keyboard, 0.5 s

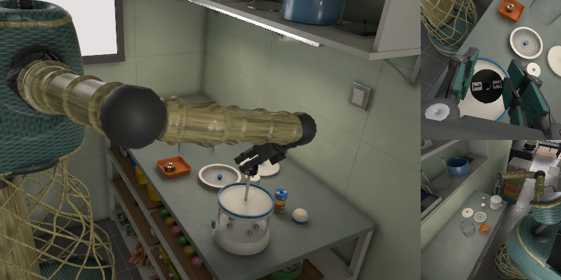R 155 590 993, -45 75 49, 73 0 68, 45. Base. Camera 884, 3 47 88, 100 -7 0

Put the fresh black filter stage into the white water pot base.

> a1 f67 x10
